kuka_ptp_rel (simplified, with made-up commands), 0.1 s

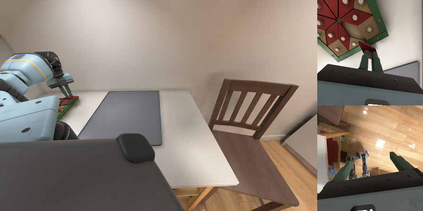R joints 151 58 -76 117 -59 114 -112, 385 -276 276, 0 0 -100, 0 -100 0, 110. L joints 124 122 -80 56 -95 98 -134, 31 839 86, 0 -1 -100, 93 37 0, 11. Torso joints 294. Base. Head 57 37. Camera 195 73 428, 43 67 -60, 84 -54 0

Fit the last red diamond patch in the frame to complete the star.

R: PTP_REL {A1 0.19, A2 -0.10, A3 0.09, A4 -0.16, A5 0.14, A6 0.16, A7 0.04}
L: PTP_REL {A1 -0.09, A2 0.40, A3 -0.51, A4 -2.64, A5 0.26, A6 -0.62, A7 -0.61}
L: GRIP(0.0)
SET_torso({t1 -1.5})
